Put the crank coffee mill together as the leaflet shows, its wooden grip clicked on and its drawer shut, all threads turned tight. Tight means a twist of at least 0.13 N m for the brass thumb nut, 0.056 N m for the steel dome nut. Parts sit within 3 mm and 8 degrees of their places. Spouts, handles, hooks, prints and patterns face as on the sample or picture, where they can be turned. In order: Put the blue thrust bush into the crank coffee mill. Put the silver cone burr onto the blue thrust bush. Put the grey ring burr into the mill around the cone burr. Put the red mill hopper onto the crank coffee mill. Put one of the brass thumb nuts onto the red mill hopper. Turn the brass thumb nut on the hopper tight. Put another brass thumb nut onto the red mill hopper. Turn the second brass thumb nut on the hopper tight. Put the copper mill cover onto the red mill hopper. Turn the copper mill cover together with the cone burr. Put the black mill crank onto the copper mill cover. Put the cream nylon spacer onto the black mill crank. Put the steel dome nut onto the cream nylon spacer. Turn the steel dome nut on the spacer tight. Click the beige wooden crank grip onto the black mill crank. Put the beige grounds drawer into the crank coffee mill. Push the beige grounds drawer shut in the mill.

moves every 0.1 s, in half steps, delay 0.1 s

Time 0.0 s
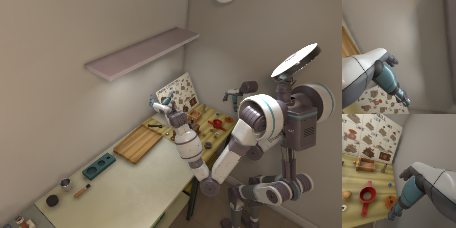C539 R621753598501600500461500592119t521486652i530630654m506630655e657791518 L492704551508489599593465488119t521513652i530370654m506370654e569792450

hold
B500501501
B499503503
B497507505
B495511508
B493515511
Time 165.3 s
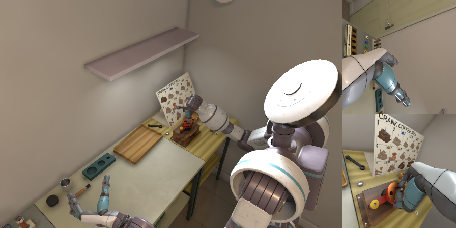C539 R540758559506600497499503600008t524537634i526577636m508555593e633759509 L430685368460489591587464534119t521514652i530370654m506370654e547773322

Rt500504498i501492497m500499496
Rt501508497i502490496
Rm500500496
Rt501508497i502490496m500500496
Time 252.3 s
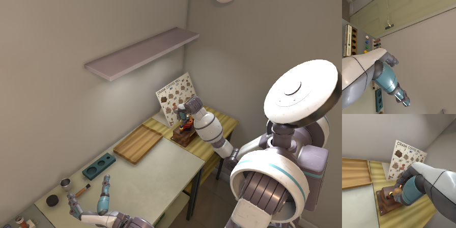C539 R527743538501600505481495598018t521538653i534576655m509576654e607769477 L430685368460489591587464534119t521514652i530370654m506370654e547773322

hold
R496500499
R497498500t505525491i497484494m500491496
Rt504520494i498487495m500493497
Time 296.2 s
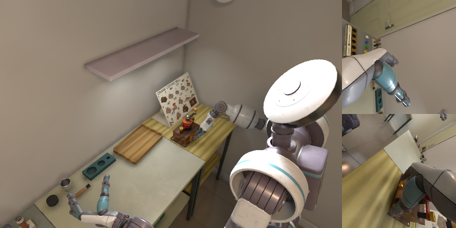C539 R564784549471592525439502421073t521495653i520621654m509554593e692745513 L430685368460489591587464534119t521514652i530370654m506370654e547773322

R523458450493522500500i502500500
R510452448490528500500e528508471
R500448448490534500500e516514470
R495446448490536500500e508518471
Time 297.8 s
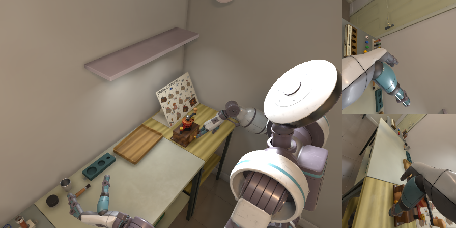C539 R568763528481595526411494456073t521495653i522621654m509554593e702749501 L430685368460489591587464534119t521514652i530370654m506370654e547773322

hold
hold
hold
hold
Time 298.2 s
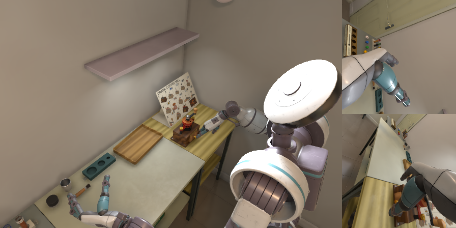C539 R568763528481595526411494456073t521495653i522621654m509554593e702749501 L430685368460489591587464534119t521514652i530370654m506370654e547773322

done
